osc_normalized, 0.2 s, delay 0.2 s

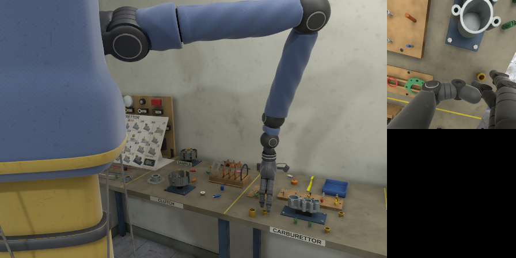R 264 -760 47, 3 1 -100, -91 42 -3, 23, tips 0 32 124, 15 95 176, -15 58 178. Base. Camera -858 -369 632, 97 -7 -22, -8 -100 -4

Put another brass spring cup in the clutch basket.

[0.001, 0.000, -0.030, 0.000, 0.000, 0.000, 0.69, 0.000, 0.000, 0.000, 0.000, 0.000, 0.000, 0.000, 0.000, 0.000, 0.000, 0.000, 0.000]
